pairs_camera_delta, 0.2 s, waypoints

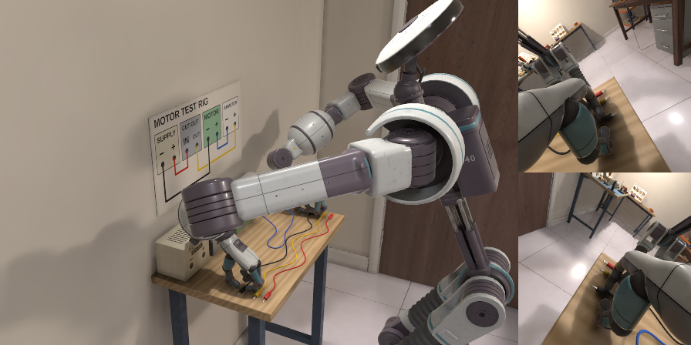R 191 166 1970, 0 92 40, 91 16 -38, 9, tips 24 37 133, 27 79 134, 8 54 93. L -47 353 1538, 1 92 39, -91 -16 39, 9, tips 24 -37 133, 26 -79 134, 9 -54 93. Base. Camera 931, 0 -92 -40

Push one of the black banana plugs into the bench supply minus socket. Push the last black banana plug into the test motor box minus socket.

R: position x=+0 y=+3 z=+2 rotation rx=+0.0 ry=+0.0 rz=+0.1 grip=+1 thumb thumb_x=+0 thumb_y=+0 thumb_z=+1 index index_x=+0 index_y=+1 index_z=+1 middle middle_x=+0 middle_y=+0 middle_z=+0 | L: position x=-1 y=+3 z=+1 rotation rx=+0.0 ry=+0.0 rz=+0.1 grip=+1 thumb thumb_x=+0 thumb_y=+0 thumb_z=+0 index index_x=+0 index_y=-1 index_z=+1 middle middle_x=+0 middle_y=+0 middle_z=+0 | base forward=+0 left=+0 turn_left=+0.0
